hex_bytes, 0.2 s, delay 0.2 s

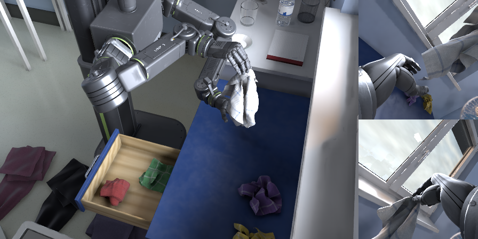R 171 683 757, 66 64 -39, 55 -77 -33, 0, tips 12 35 105, 18 44 106, 2 42 107, -11 39 102, -24 40 92. L 161 928 767, -1 -9 -100, -100 -1 1, 44, tips 13 -11 104, 18 -67 105, 3 -68 105, -10 -68 102, -23 -70 92. Base. Camera 1217, -2 77 64, 100 3 0

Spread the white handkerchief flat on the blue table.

800800800800800800FFF80080080080080080080080080080080080080080080080880080280080080077B8007DF8008008218007FF8178018008218007FF81C801800800800
